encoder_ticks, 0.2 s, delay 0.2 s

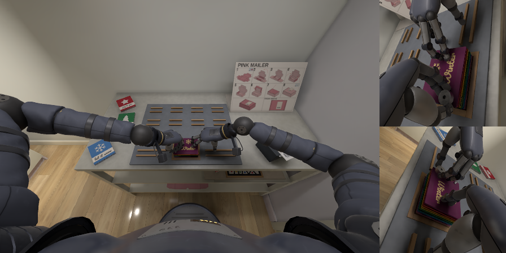R joints 47 48 -69 112 81 -47 -30, 430 -70 61, 3 15 -99, 17 97 15, 96, tips 16 -9 124, 24 102 126, 6 103 125, -10 40 66, -21 39 59. L joints 91 43 -122 124 39 -37 54, 412 68 68, 0 0 -100, -59 80 0, 19, tips 13 -30 124, 24 -64 125, 6 -64 125, -10 -43 56, -22 -42 51. Torso joints 711. Base. Head 0 52. Camera 124 0 616, 61 0 -79, 0 -100 0
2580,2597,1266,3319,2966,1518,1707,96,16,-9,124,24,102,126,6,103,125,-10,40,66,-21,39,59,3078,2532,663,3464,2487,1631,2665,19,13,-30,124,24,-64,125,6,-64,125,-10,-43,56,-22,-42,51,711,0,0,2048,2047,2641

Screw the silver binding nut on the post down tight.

2581,2595,1263,3316,2962,1512,1711,94,16,-9,124,24,102,126,6,98,126,-10,40,66,-21,39,59,3080,2531,662,3463,2490,1632,2664,31,13,-23,124,24,-71,125,6,-71,125,-10,-42,58,-22,-41,52,711,0,0,2048,2048,2639
